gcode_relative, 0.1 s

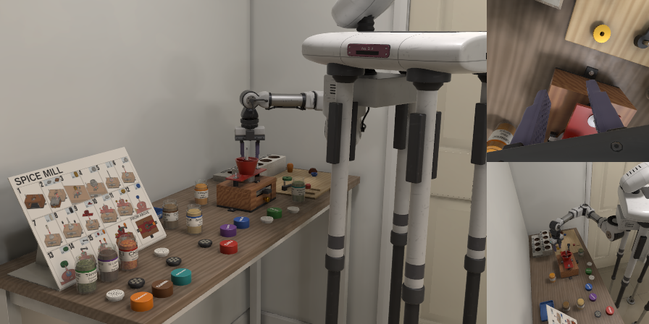R 675 24 137, 0 -1 -100, -60 -80 1, 42. Base. Camera -942 1361 620, 76 -61 -23, -63 -78 0

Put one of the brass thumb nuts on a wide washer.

G91 G1 X3.7 Y-19.7 Z-12.1 A0.6 B-0.3 C0.0 S41.9
